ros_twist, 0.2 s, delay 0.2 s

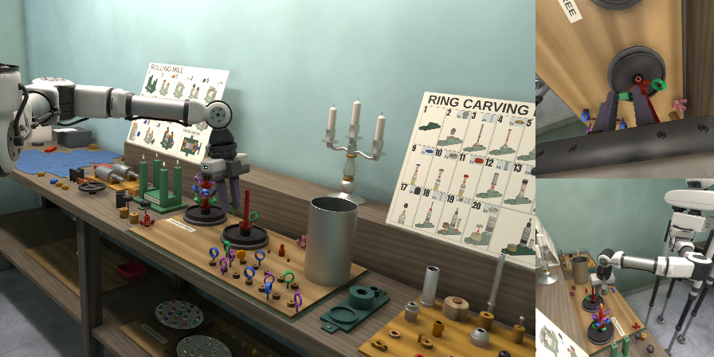R 769 -51 101, 4 -19 -98, 97 -22 9, 23. Camera -34 -705 461, 80 54 -27, 58 -81 7

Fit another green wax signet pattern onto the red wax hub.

twist: {linear: {x: 0.020, y: -0.009, z: -0.035}, angular: {x: 0.00, y: 0.07, z: 0.11}}
gripper: {position: 0.022}
